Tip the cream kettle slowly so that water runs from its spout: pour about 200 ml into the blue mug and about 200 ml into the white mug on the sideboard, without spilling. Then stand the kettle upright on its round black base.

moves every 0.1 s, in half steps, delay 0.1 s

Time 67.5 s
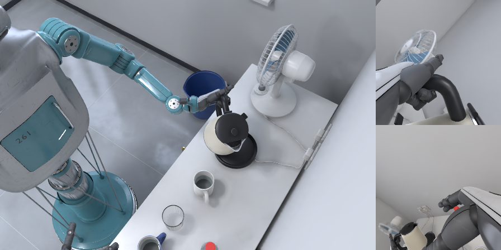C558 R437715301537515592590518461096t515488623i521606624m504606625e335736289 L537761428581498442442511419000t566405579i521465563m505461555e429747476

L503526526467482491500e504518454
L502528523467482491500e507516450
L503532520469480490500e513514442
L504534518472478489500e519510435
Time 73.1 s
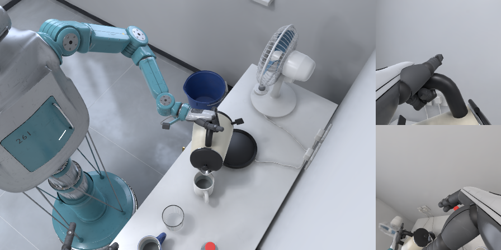C558 R437715301537515592590518461096t515488623i521606624m504606625e335736289 L522761396554561442420559487000t565404579i522465563m505462556e443732484

hold
hold
hold
hold
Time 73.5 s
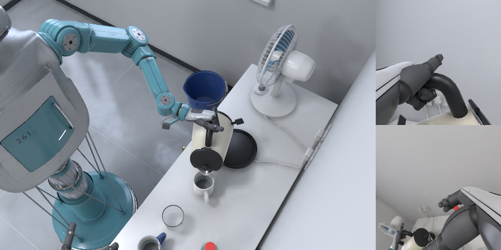C558 R437715301537515592590518461096t515488623i521606624m504606625e335736289 L522761396554561442420559487000t565404579i522465563m505462556e443732484

hold
hold
hold
hold
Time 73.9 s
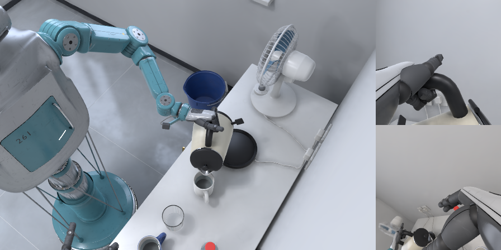C558 R437715301537515592590518461096t515488623i521606624m504606625e335736289 L522761396554561442420559487000t565404579i522465563m505462556e443732484

hold
hold
hold
L497494499509500501500
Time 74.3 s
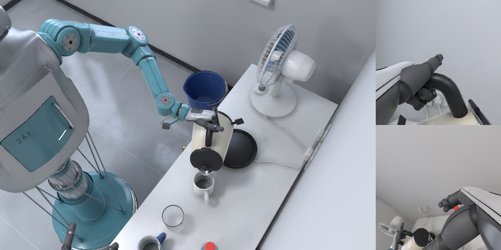C558 R437715301537515592590518461096t515488623i521606624m504606625e335736289 L522761396554561442420559487000t565404579i522465563m505462556e443732484

L497492497513502500500
L497494499513502500500
L497494499513504500500
L497494499513504500500
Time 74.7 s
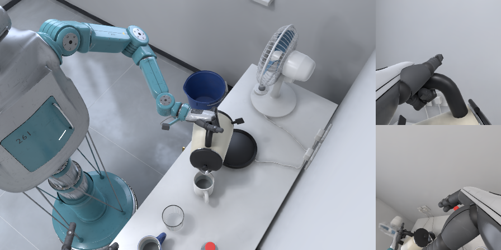C558 R437715301537515592590518461096t515488623i521606624m504606625e335736289 L522761396554563444421560490000t565404579i522465563m505462556e444731484

L497492497513502500500
L494492496513500501500
L495490493513500500500
L495490493513500500500
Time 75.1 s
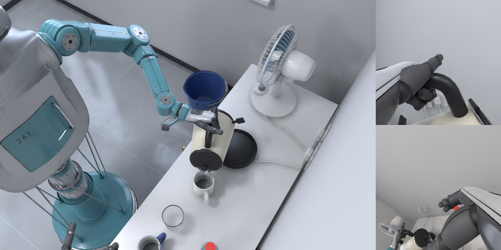C558 R437715301537515592590518461096t515488623i521606624m504606625e335736289 L521761395554566447421561495000t565404579i522465563m505462556e445730484

L495490493513500500500
L495490493513500500500
L497490492513500500500
L495492493511500500500
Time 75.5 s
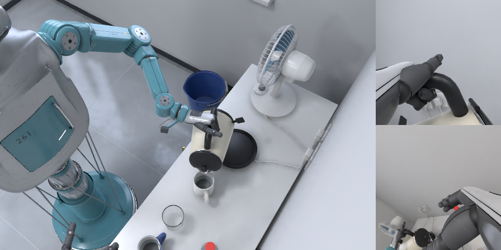C558 R437715301537515592590518461096t515488623i521606624m504606625e335736289 L521760393555568451422562498000t565404579i522465563m505462556e447730482

L496492495511500500500
L497492497
L497492499508500499500
L497492497508500499500
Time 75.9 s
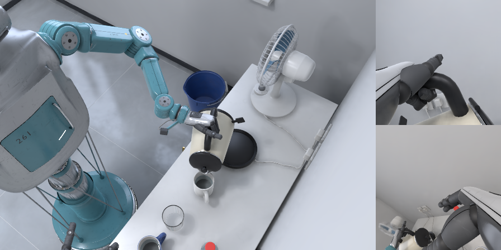C558 R437715301537515592590518461096t515488623i521606624m504606625e335736289 L521759392555569453422562500000t565404579i522465563m505462556e447730481

L497492497508500499500
L497492497509500501500
L497494497509500501500
L497492497509500501500
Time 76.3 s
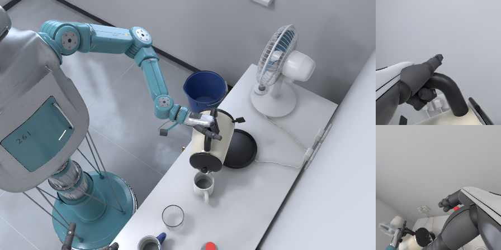C558 R437715301537515592590518461096t515488623i521606624m504606625e335736289 L521759391556570455422563501000t565404579i522464563m505462556e448730481

L497494497508500499500
L497492497508500499500
L497494499509500501500
L497492499509500501500
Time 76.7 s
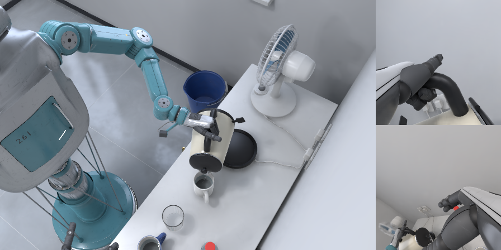C558 R437715301537515592590518461096t515488623i521606624m504606625e335736289 L520758390556570456423564503000t565404579i522464563m505462556e448730480

L496494500511500500500
L495494498
L497494499
hold
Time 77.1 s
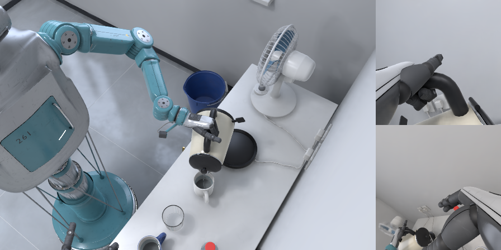C558 R437715301537515592590518461096t515488623i521606624m504606625e335736289 L520758390556571458423564504000t565404579i522464563m505462556e449730479

hold
hold
hold
hold
